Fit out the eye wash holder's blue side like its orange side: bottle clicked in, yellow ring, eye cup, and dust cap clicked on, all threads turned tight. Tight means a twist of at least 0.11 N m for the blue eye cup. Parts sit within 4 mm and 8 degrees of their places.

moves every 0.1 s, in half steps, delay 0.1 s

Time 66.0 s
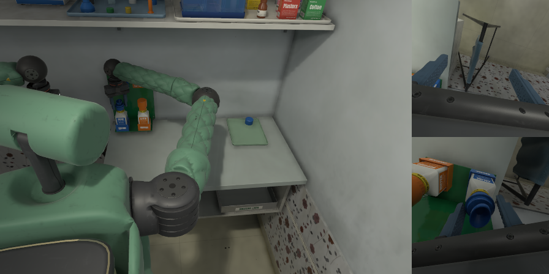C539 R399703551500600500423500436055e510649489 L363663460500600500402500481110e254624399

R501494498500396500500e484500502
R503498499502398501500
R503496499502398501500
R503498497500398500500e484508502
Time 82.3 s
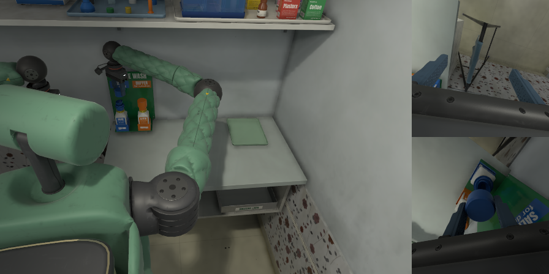C539 R399683551500600500420500561047e509641489 L362663460500600500402500481110e254624399

R501516498
R503502497500500500500
hold
R501496498
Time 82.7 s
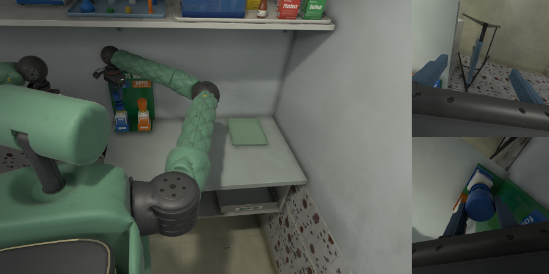C539 R398687551500600500420500561047e509642489 L363663460500600500402500481110e254624399

hold
hold
R504498500
R507498499
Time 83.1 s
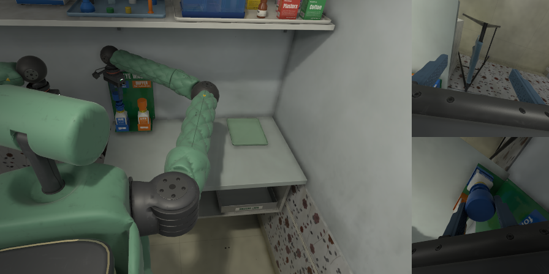C539 R398687551500600500420500561047e509642489 L362663460500600500402500481110e254624399

R507498499
hold
hold
R503498499
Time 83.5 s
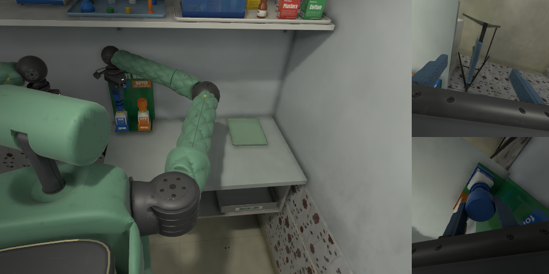C539 R399687551500600500420500561047e509642489 L362663460500600500402500481110e254624399

R503504499
R503512499
R503516497
R503514497
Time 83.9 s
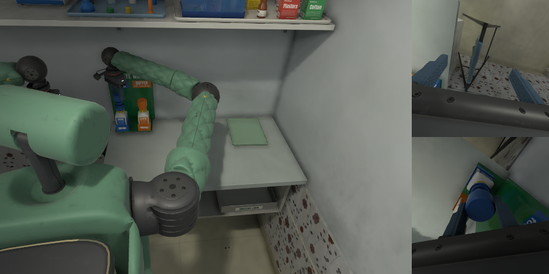C539 R399690552500600500420500561047e510644489 L362663460500600500402500481110e254624399

R503512497
R501510498
hold
hold
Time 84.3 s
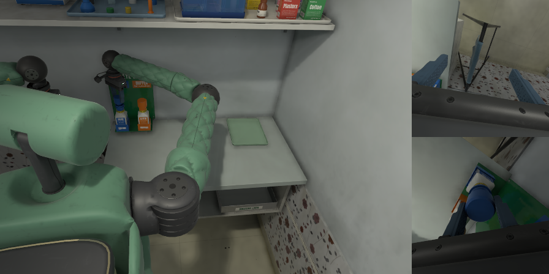C539 R399692552500600500420500561047e510645489 L362663460500600500402500481110e254624399

R503496497
hold
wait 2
R503506499
R503518499e483508503
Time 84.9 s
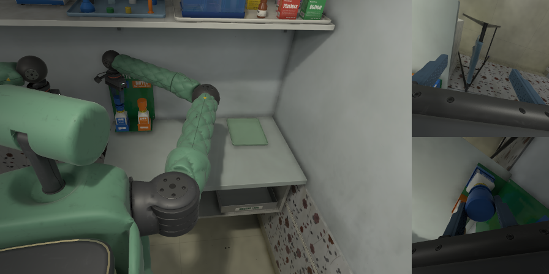C539 R399692551500600500420500561047e510645489 L362663460500600500402500481110e254624399

R503524499e484512502
R503522499
R503520497500500500500
R505526498
